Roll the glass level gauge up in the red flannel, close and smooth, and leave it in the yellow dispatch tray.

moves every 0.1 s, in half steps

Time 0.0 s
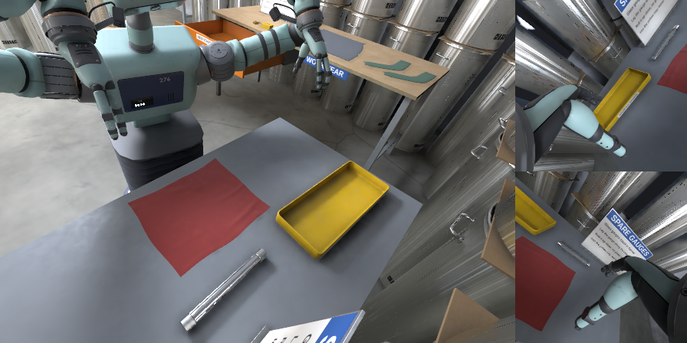C545 R444562342500600500555500416080t513490603i518589604m503590605e363539337 L541563407500600500445500584081t513510603i518411604m503410605e544557488

R498498501 L498496501
B497496504
L497498502 B490485515
B482473529
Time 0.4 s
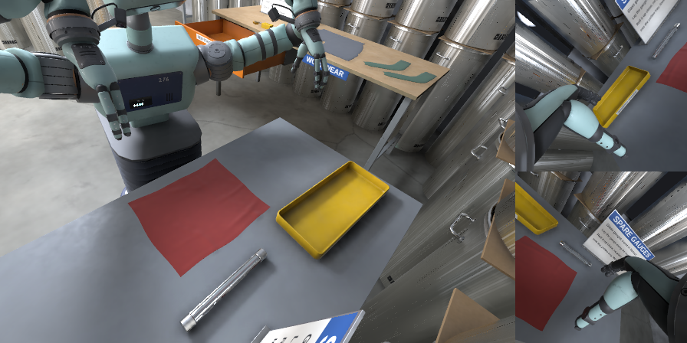C545 R444562343499600500558501418080t513490603i518589604m503590605e362539336 L539564411499600500442499582081t513510603i518411604m503410605e540557491

B475463539
R484494501 B472458542
B474460541
B479468534
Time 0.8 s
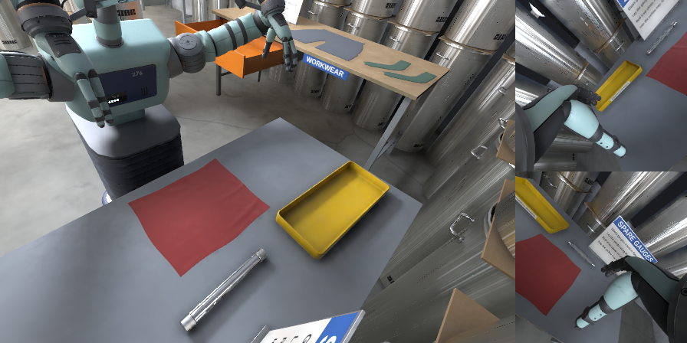C545 R435561348501600500566500425080t513490603i518589604m503590605e357539330 L521562426500600500434500575081t513510603i518411604m503410605e514557507

B486480521
hold
hold
hold
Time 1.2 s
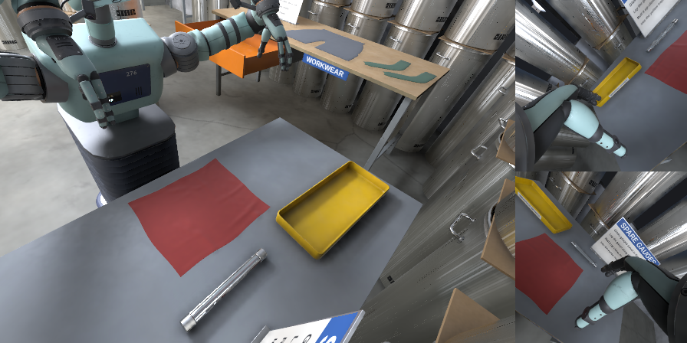C545 R435562348499600500569500428080t513490603i518589604m503590605e356539329 L518563430499600500431499572081t513510603i518411604m503410605e507557510

hold
hold
hold
hold
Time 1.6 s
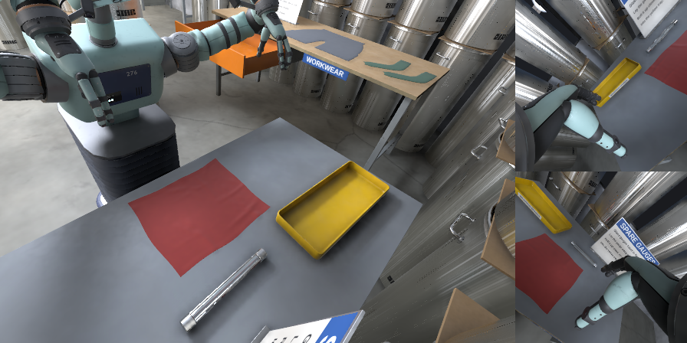C545 R434561348500600500569500428080t513490603i518589604m503590605e356539329 L517562430500600500431500572081t513510603i518411604m503410605e506557511

hold
hold
hold
R512510489t500504501i500497501m500496500 L492506496t500497501i500503501m500504500
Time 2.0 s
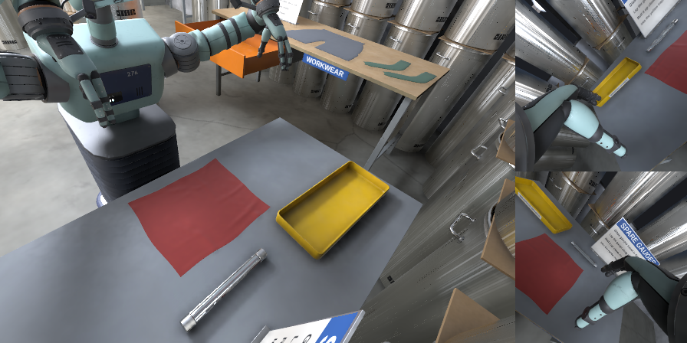C545 R434562348500600500569500428080t513490603i518589604m503590605e356539329 L518563430499600500431500572081t513510603i518411604m503410605e507557511

R531526474t500509501i500491501m500491500 L488520489t500491501i500509501m500509500
R548540460t500511501i500489501m500488500 L488532482t500488501i500511501m500512500
R560546453t500513500i500488500m500488500 L487540477t500488500i500512500m500512500
R564550452t500511500i500490500m500488500 L483546475t500489500i500511500m500512500
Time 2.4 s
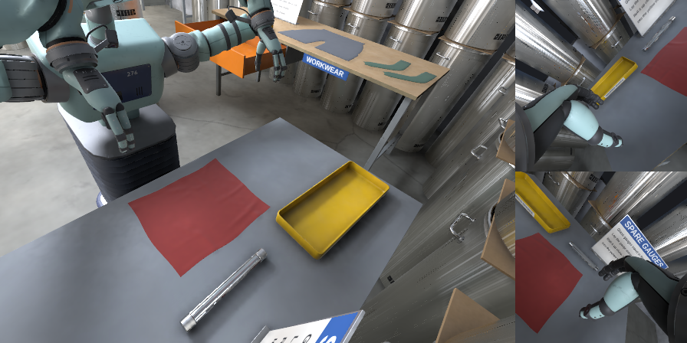C545 R447572339499600501569501428060t513503605i518575606m503576605e362543326 L515572425500600500431500572060t513497605i518425605m503424605e508558510

R564550452t500504500i500499500m500496500 L480546475t500489500i500511500m500512500
R563550450499498498500t500511500i500493500m500495500 L479546473t500488500i500511500m500512500
R563550450t500503500i500499500m500498500 L481548472t500494500i500502500m500501500
R564552452t500503500i500497500m500496500 L481550472t501483497i500509499m500504499
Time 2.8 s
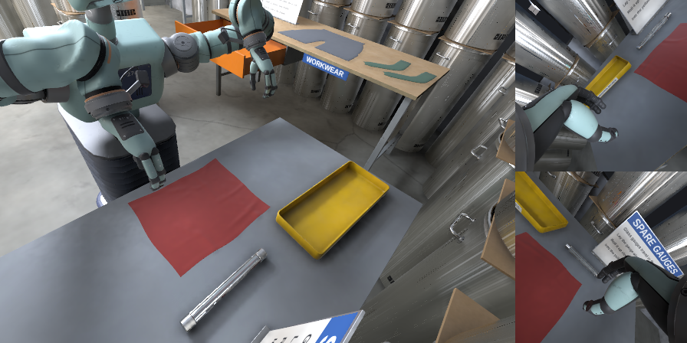C545 R461583327499600501570501428047t513511605i518570606m503570605e372550324 L511583419500600500431500572039t513486605i518434606m504434605e511562506

R566552451t500505500i500497500 L482550473t500499500i500503500m500503500
R565550449t501518497i500488499m500494499 L482548473t500495499i500506499m500504499
R563550450t500499500i500500499m500499500 L479548473t499504501i500499500m500502500
R563550450i500501500 L479548473
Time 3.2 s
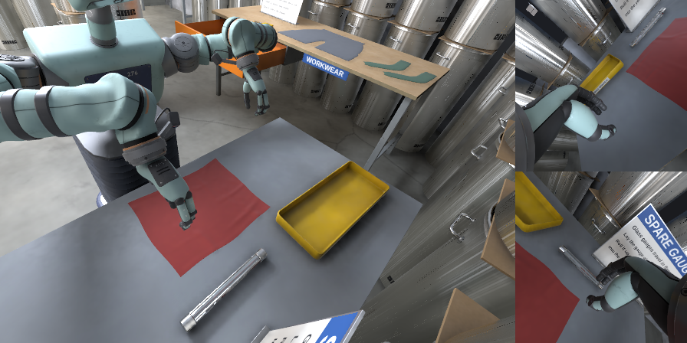C545 R476595316499600501570501428035t513518604i518565605m504567605e384558324 L507595413500600500431500572031t513482604i518439605m504438605e515568499

R563550450 L482548473
R564552452t500496500 L482548473
R562554453498498497500 L480546475t500501500
R561556454 L482542476e512544461
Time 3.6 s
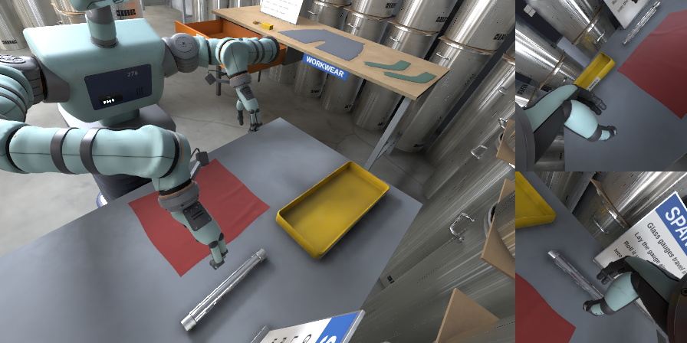C545 R490608305499600501570501429043t513511605i518567606m503568605e397567328 L503606407500600500431500572033t512483605i518438605m504438605e518575491

R554558459 L483538478
R541548468 L486530483
R529532478 L491518490499500498500
R512516489 L492508496
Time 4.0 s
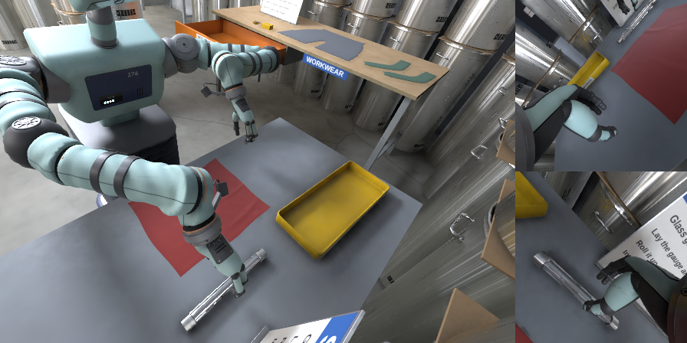C545 R499618298499600500570501429043t513511604i518567606m503568605e410575336 L501613403500600500431500572033t512484605i518438605m504438605e519582486

hold
L497496499
hold
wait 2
R495496503 L496494501
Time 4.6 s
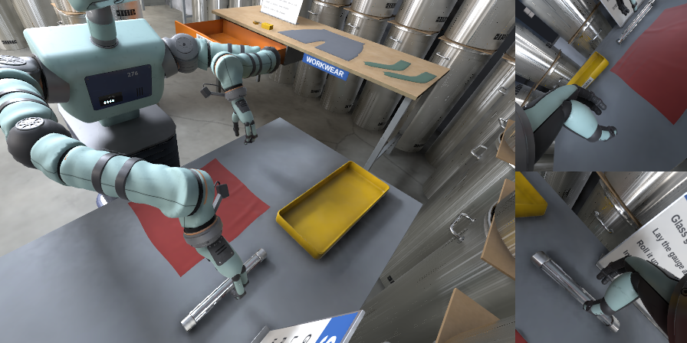C545 R499618298500600500570500429043t513511604i518567606m503568605e411576337 L501613403500600500431500572033t512484605i518438605m504438605e519582486

R491494504 L496492501
hold
hold
hold
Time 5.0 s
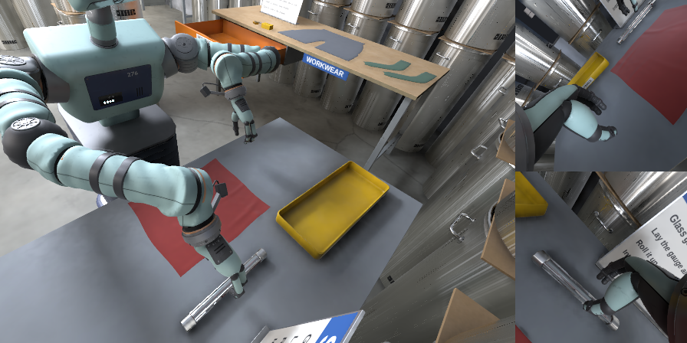C545 R499618298500600500570500429043t513511604i518567606m503568605e410575336 L501612403500600500431500572033t512484605i518438605m504438605e519582486

R497496502
R497498502t500503500i500497500m500497500
R499510503500498500500t500505500i500495500m500495500
R501526502500494500500t500505500i500495500m500495500
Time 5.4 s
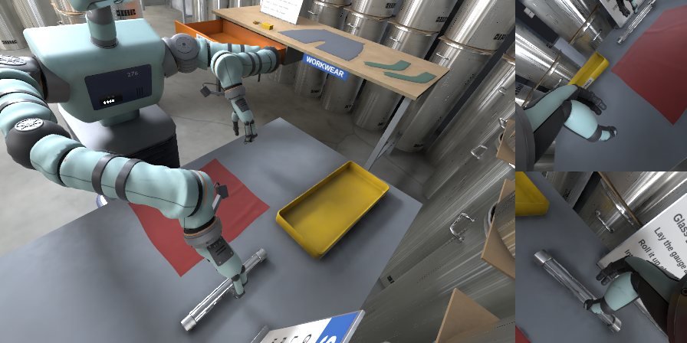C545 R499620298500600500571500430037t513514605i518564606m504564605e411576337 L501612403500600500431500572033t512484605i518438605m504438605e519582485

R501536502t500505500i500494500m500495500
R499540503500498500500t500504500i500494500m500495500
R498536501500498500500t500504500i500494500m500495500
R497526502t500504500i500494500m500495500
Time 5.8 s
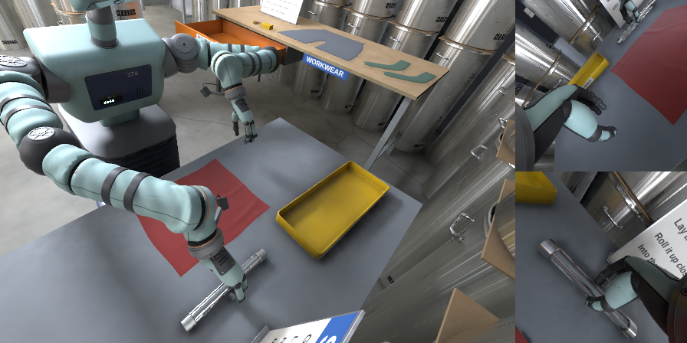C545 R500628298500600500573500431027t513518605i518558606m504559605e412581338 L501612403500600500431500572033t512484605i518438605m504438605e520582485

R494514502t500499500i500494500m500495500
R494502502t500499500i500499500m500495500
Rm500495500
Rt500502500i500498500m500499500
Rt500509498i500493498m500499499
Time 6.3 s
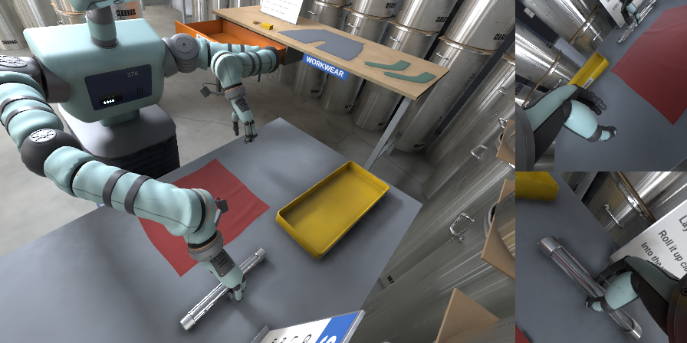C545 R500630298500600500573500431025t513517605i518555606m504554606e412582338 L501612403500600500431500572033t512484605i518438605m504438605e519582485

Rt501515497i500489497m500497498
Rt501519495i499488496m500495498
Rm500495498
Ri499488496m500494498
hold
R495490503t502517496
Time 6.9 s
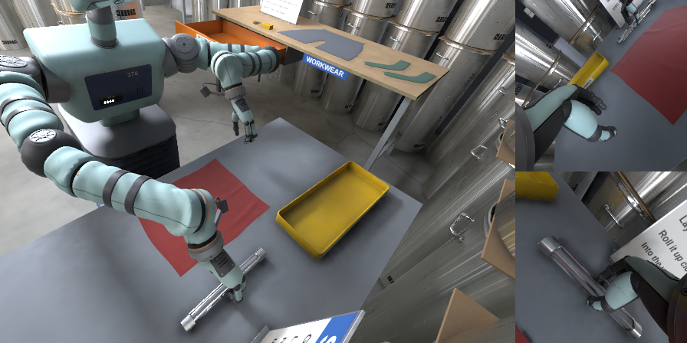C545 R500630298500600500573500431022t512519604i517553606m503554605e412582338 L501612403500600500431500572033t512484605i518438605m504438605e519582485

R493470507
R487448516
R475446538e467478472
R462454562e451480463
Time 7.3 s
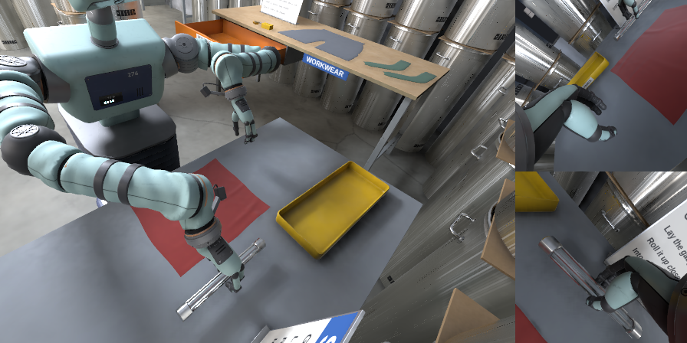C545 R498622302500600500573500431022t513519604i518553605m503554605e407578334 L501612403500600500431500572033t512484605i518438605m504438605e519582486

R452472578502502499500e449482464
R447488589e454486471
R446496592501502502500
R447498593501502502500
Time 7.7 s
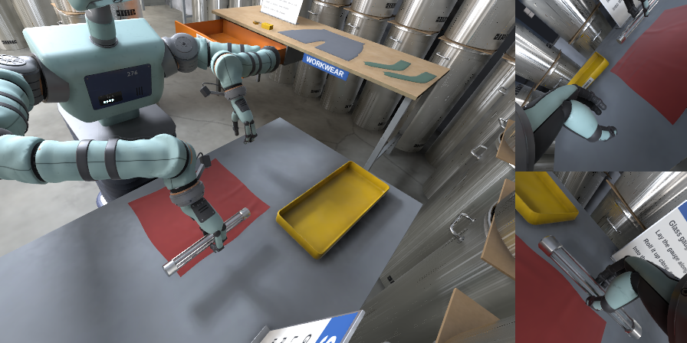C545 R488619321501600499572499430022t513519604i518553605m503554605e396573327 L501612403500600500431500572033t512484605i518438605m504438605e519582486

R446498595501502502500
R446496595
R446496595503502501500
R447496593503504501500e504492502
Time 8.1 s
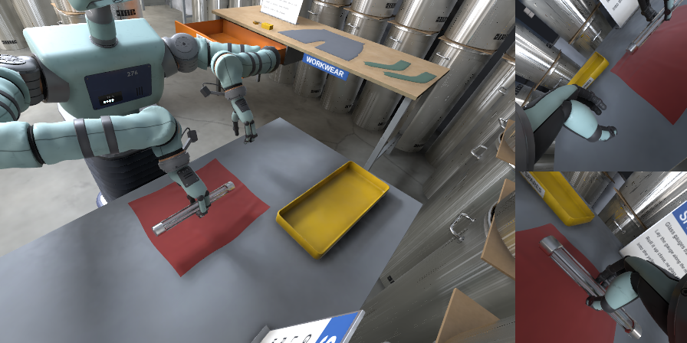C545 R476619341501600499571499429022t513519604i518553605m503554605e392569325 L501612403500600500431500572033t512484605i518438605m504438605e519582486

R449502590e512492507
R452508583e515478512
R461514567e519482514
R472516548
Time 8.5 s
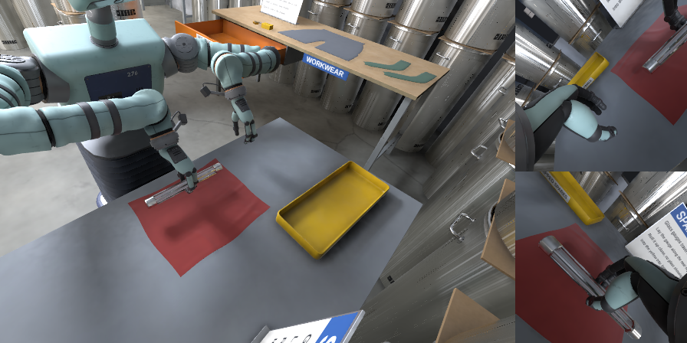C545 R468621357501600500570499429022t513519604i518553605m503554605e394565327 L501612403500600500431500572033t512484605i518438605m504438605e519582485

R485510524
R494502509501502502500
R497498502
hold
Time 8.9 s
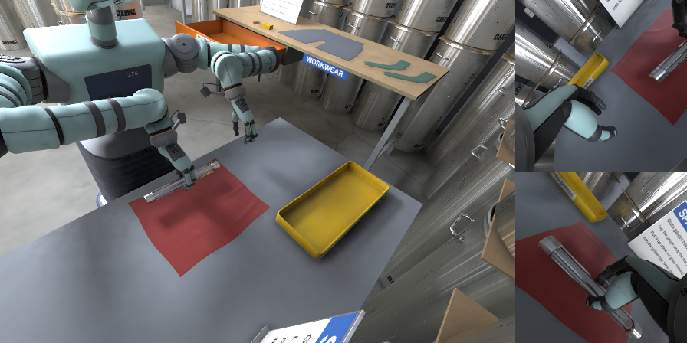C545 R465623362500600500569500428022t513519604i518553605m503554605e396565328 L501612403500600500431500572033t512484605i518438605m504438605e520582485

hold
hold
R499496498
hold
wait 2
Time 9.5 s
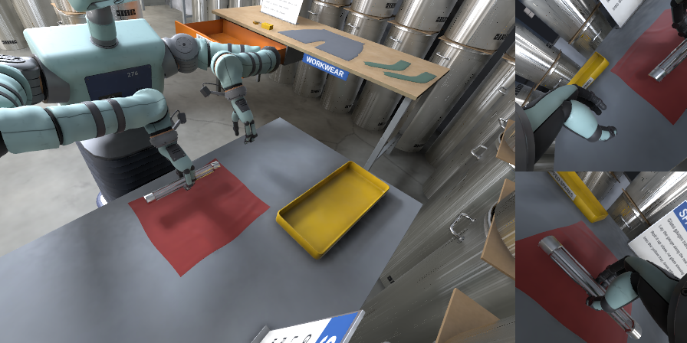C545 R466623362500600500569500428022t513519604i518553605m503554605e396565328 L501612403500600500431500572033t512484605i518438605m504438605e520582485

R502514496500498500500t501515497i500489497m500496499e503506501
R504530492t501514497i500491497e503508501
R502528496t501512497e506510501
R500520500i499492497
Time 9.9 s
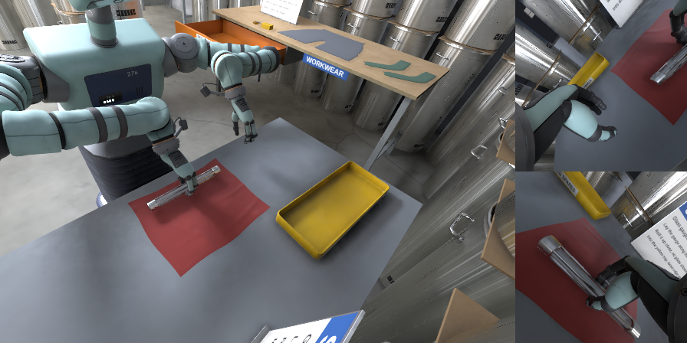C545 R467628361500600500570500428022t513519605i518553606m503554606e397566328 L501612403500600500431500572033t512484605i518438605m504438605e519582485

R497510499t501511498i499492498m501497499
Rt501511498i499493498
hold
Rt501510498
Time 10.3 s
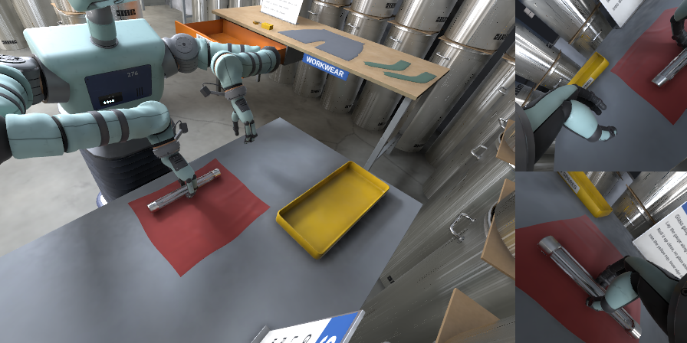C545 R467630361500600500570500428022t513518605i517553606m504554605e397567328 L501612403500600500431500572033t512484605i518438605m504438605e520582485

R498496501t501508499i500495499m500498499
Rt500503500i500498500m500499500
R498494501t500499500i500501500m500501500
R497492499t500499500i500501500m500501500
R497488499t500498500i500502500m500502500 L496496501
R498472501t500498500i500503500m500503500 L488500496
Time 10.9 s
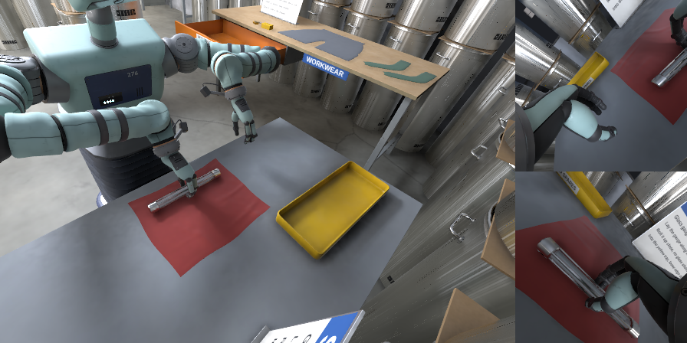C545 R467629361500600500570500428026t512516605i518555606m504555606e397566328 L501612403500600500431500572033t512484605i518438605m504438605e520582485

R493456500t500495500i500507500m500507500 L482504491
R471456489t500494500i500510500m500509500 L478506488
R444464475t500497500 L475506488
R424482467t500500499i500504499 L471508486
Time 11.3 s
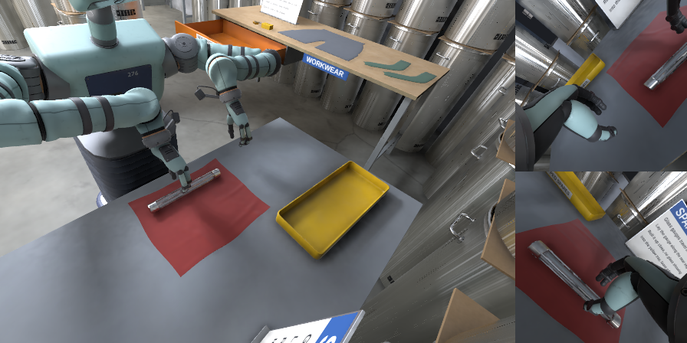C545 R461621358500600500570500429040t512511605i518564606m504564606e389561326 L497614401500600500431500572033t512484605i518438605m504438605e520583480

R414498462 L463512481
R413504460t500501500 L450518473
R417504462t500501500 L440522465
R432504471 L444520470
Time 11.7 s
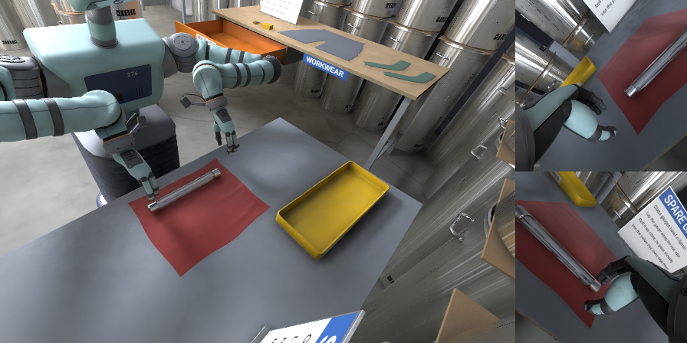C545 R442621350501600500570500429040t512513604i518565605m504565606e368560320 L487619395500600500431500572033t512484605i518438605m504438605e520585467

R452502479 L456514477
R474498491 L476508490
L492500498
hold
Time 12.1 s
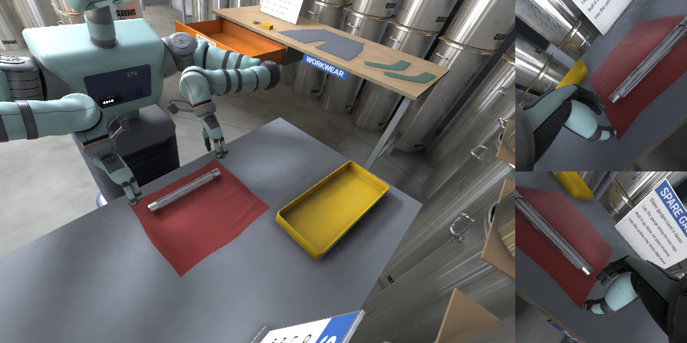C545 R435622347500600500570500429039t513513604i518565605m504565606e360560320 L481621392501600500431500572033t512484605i518438605m504438605e519586460

hold
hold
hold
R497514502t500501500i500499500m500499499 L498514501e497526502
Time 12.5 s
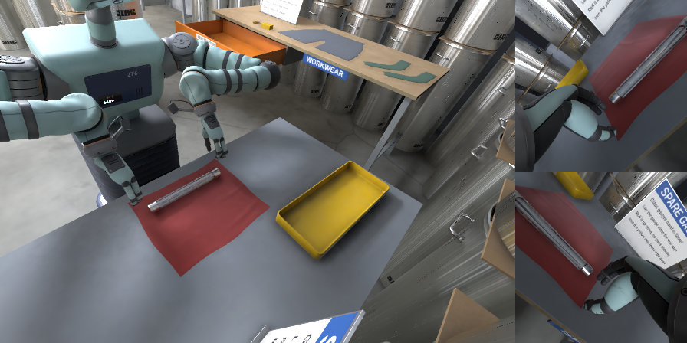C545 R436622347500600500570500428039t513513604i518565605m504565606e361560320 L481622392500600500431500572033t512484605i518438605m504438605e519586460

R496530501t500506500i500497500m500497499 L499530498e496542501
R496534501t500502500i500498500 L499534498
R497532502t500503500i500498500m500499500 L499530498
R498524501t501507499i500495500m500497500 L498526501
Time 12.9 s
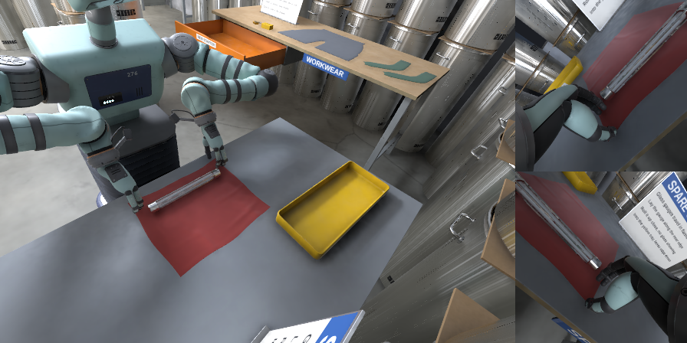C545 R435630347500600500570500428033t513517604i518563605m504563605e362564319 L481630391500600500431500572033t512484605i518438605m504438605e518593460

R498520501t500502500i500499500m499500500 L498520504
R498510504t500499500 L497510502
R498504504m500501501 L498504501
Rt500496501m500501501
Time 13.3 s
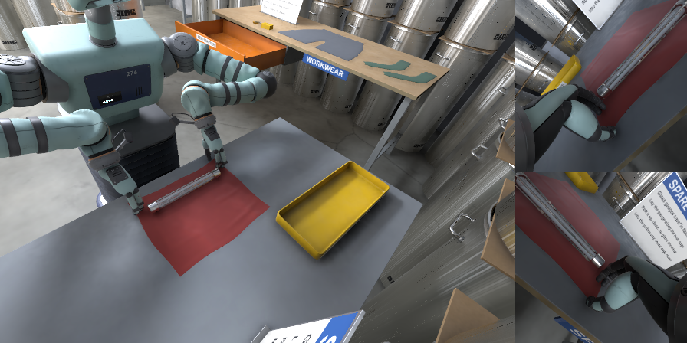C545 R435631347501600500570499428031t513519604i517562605m503562605e363566319 L480631392500600500431500572033t512483604i518438605m504438605e518595461

Ri501501501 Lt501501500
Rt500501501i501499501m500498501 Lt501498500i500502500m500502500
R500504500t500504500i500496500m500496500 L500502500t501496500i500504500m500504500
R502502499t500505500i500495500m500495500 L502500499i500504500
Rt500506500i500494500m500495500 Lt501495500i500504500m500504500
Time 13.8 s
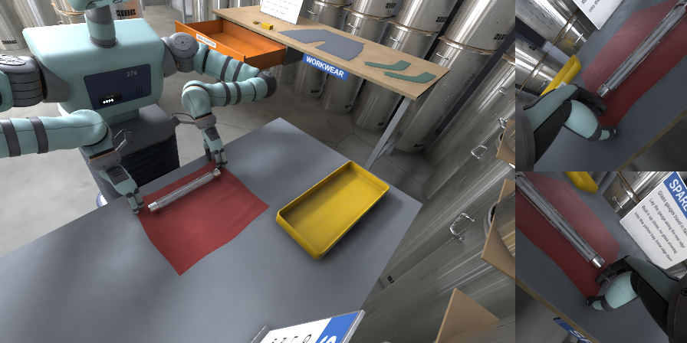C545 R435631347500600500570500429025t513520605i517558605m503558605e363566319 L481631391500600500431500572028t512482604i518441605m504441605e518596461

Rt500506500i500495500m500495500 Li500504500m500504500
Rt500506500i500495500m500495500 Lt500495500i500504500m500504500
Rt500507499i500494500m500495500 Li500504500m500504500
R499504498t500507499i500494500m500495500 Lt500495500i500504500m500504500
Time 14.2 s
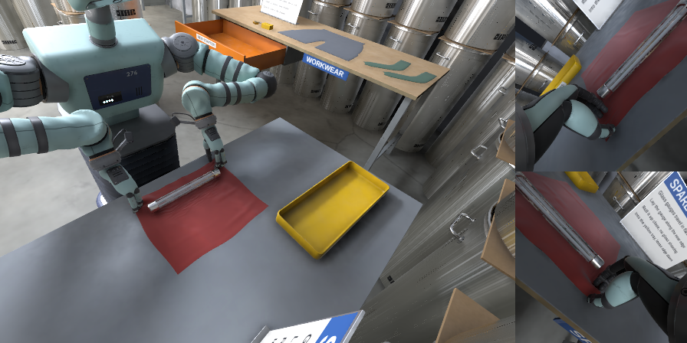C545 R435631347500600500570500429015t513524605i517552606m503552605e363566319 L481631391500600500431500572021t513479605i518445605m504446605e518595461

Rt500507499i500494500m500495500 Lt500495500i500505500m500504500
Rt500505500i500494500m500495500 L500502500t500494500i500505500m500504500
Rt500504500i500494500m500495500 Lt500494500i500505500m500504500
Rt500504500i500494500m500495500 L500502500t500493500i500505500m500504501
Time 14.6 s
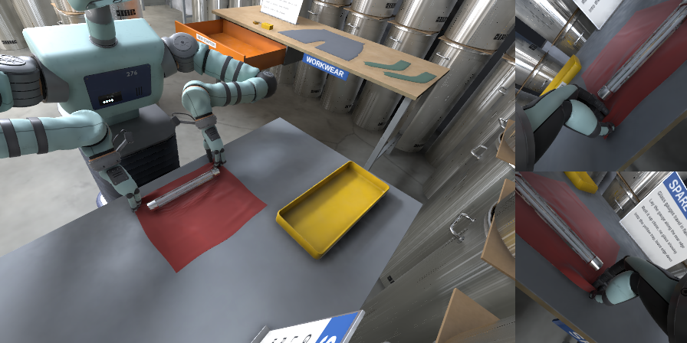C545 R435631347501600500570499429002t513531605i517545606m504546605e362566319 L481631391500600500431500572014t512476605i518450606m504451605e518595461

Rt500505500i500494499m500495500 Lt500493499i500506500m500504500
R497502499t500505500i500494498m500495500 L500502500t500492499i500506500m500505500
Rt500505500m500495500 Lt500491499i500507499m500505500
R500502500t500503499i500497499m500498500 L498500501i500507499m500505500
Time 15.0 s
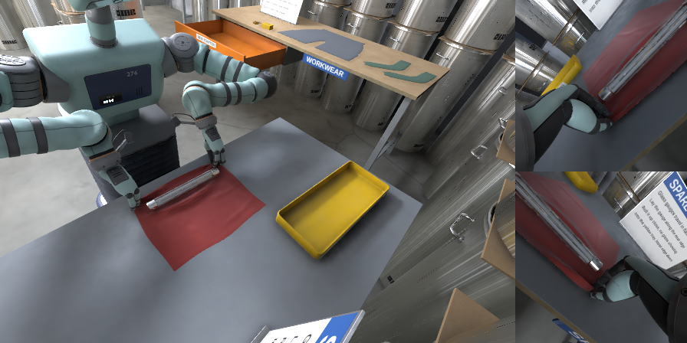C545 R436631347500600500570500429000t513532606i518543606m503541606e362566319 L481631391500600500431500572001t513469605i518456606m504456605e518595461

R497500499t500509497i499493497m500498498 Lt500495500i500506499m500505500
R497500499t501514495i499490496m500496498 L498498501t500494500i500506499m500505500
R500496500t501517493i498488495m500495497 L498496501t500493500
R502486499 L499486498i499503499m500502499
